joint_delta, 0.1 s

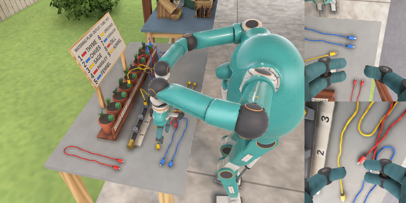R joints 97 10 -68 72 82 -93 -119, 435 129 107, 0 0 -100, -95 -32 0, 26, tips 0 -23 130, 12 21 131, -12 21 131. L joints 114 106 -98 114 -73 86 119, 371 419 222, 0 0 -100, 0 100 0, 26, tips 0 22 130, 12 -21 131, -12 -21 130. Torso joints 471. Base. Camera 195 1021 933, 25 -72 -65, -96 -25 -8

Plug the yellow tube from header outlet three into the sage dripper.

R502496499494500500499499t500500500i500500500m500501501 L498502499497500499495501t500500500i500500500m500500500 B500505500
